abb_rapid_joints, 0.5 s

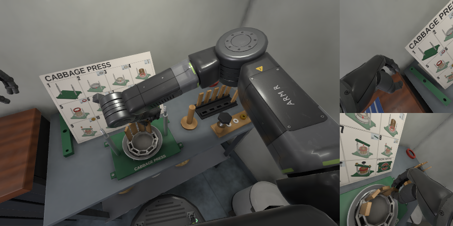R joints 100 1 -108 101 69 -100 139, 422 24 118, 2 -2 -100, 79 -61 3, 8, tips 15 34 124, 24 56 126, 6 57 126, -10 42 56, -22 41 51. L joints 107 79 -92 100 79 -68 27, 491 449 256, 0 0 -100, -100 -7 0, 29, tips 15 -25 124, 23 -69 125, 6 -69 125, -10 -40 66, -21 -39 60. Torso joints 290. Base. Head -9 49. Camera 89 -9 575, 61 -11 -78, -16 -99 1
T_ROB_R: MoveAbsJ [100.4,0.7,-108.3,101.3,68.7,-99.7,138.6], vmax, fine, tool0;
T_ROB_R: g_MoveTo 7.8;
T_ROB_R: Set_thumb [14.5,33.9,124.4];
T_ROB_R: Set_index [23.7,56.4,125.8];
T_ROB_R: Set_middle [6.5,57.0,125.6];
T_ROB_R: Set_ring [-9.9,42.3,56.2];
T_ROB_R: Set_little [-21.9,41.4,50.9];
T_ROB_L: MoveAbsJ [107.3,79.0,-92.1,99.7,78.8,-68.4,26.6], vmax, fine, tool0;
T_ROB_L: g_MoveTo 28.7;
T_ROB_L: Set_thumb [15.1,-25.1,124.5];
T_ROB_L: Set_index [23.4,-68.7,125.5];
T_ROB_L: Set_middle [6.4,-68.8,125.2];
T_ROB_L: Set_ring [-9.8,-40.3,66.0];
T_ROB_L: Set_little [-21.5,-39.2,59.8];
Set_torso [290.3];
Set_base [0.0,0.0,0.0];
Set_head [-9.1,49.0];

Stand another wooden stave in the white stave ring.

T_ROB_R: g_MoveTo 18.2;
T_ROB_R: Set_thumb [14.5,30.2,124.4];
T_ROB_R: Set_index [23.7,63.4,125.8];
T_ROB_R: Set_middle [6.5,64.0,125.6];
T_ROB_R: Set_ring [-9.8,39.9,62.4];
T_ROB_R: Set_little [-21.0,39.2,56.0];
T_ROB_L: g_MoveTo 28.9;
T_ROB_L: Set_thumb [15.3,-25.5,124.5];
T_ROB_L: Set_ring [-9.9,-40.3,65.8];
T_ROB_L: Set_little [-21.3,-39.2,59.8];
